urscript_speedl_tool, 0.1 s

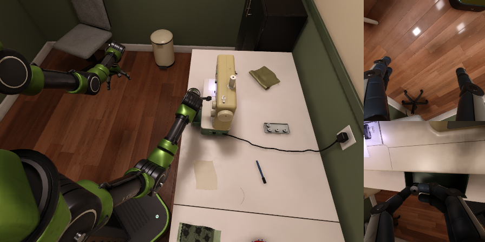R 35 850 618, 10 97 24, -2 24 -97, 12, tips 0 -34 147, 12 -4 138, -12 -6 136. L -459 935 894, 0 100 0, -78 0 -63, 126, tips 0 75 145, 12 -74 147, -12 -74 147. Camera 1690, -4 85 53, 100 4 0

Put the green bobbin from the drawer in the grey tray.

speedl(in_tool([-0.046, -0.019, -0.066, 0.00, 0.00, 0.00]), a=5) # right
rq_move(255) # right
set_thumb([0.000, 0.000, 0.000]) # right
set_index([0.000, 0.000, 0.000]) # right
set_middle([0.000, 0.000, 0.000]) # right
speedl(in_tool([0.000, 0.000, 0.000, 0.00, 0.00, 0.00]), a=5) # left
rq_move(0) # left
set_thumb([0.000, 0.000, 0.000]) # left
set_index([0.000, 0.000, 0.000]) # left
set_middle([0.000, 0.000, 0.000]) # left
